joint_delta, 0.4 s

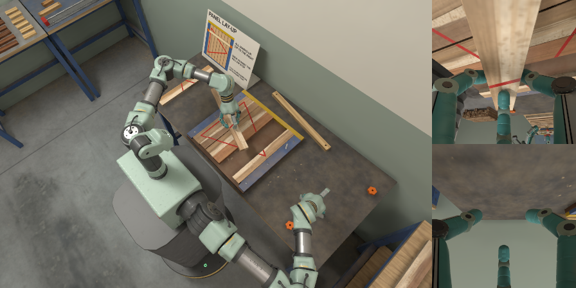R joints 37 85 -48 127 64 -63 11, 481 -420 988, 68 0 -74, 37 86 34, 67, tips 0 -42 147, 36 21 147, -36 21 147. L joints 94 40 -101 101 133 -78 -93, 469 110 983, -14 -38 -91, 97 13 -21, 36, tips 0 30 146, 25 -17 146, -15 -9 144. Torso joints 407. Base. Camera -12 -449 2163, 26 40 -88, 75 -66 -8

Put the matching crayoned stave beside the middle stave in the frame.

R498500499500496502501501t500499500i501500500m500500500 L477380526423599344285485t501478490i482526486m500499501 T501 B500500500
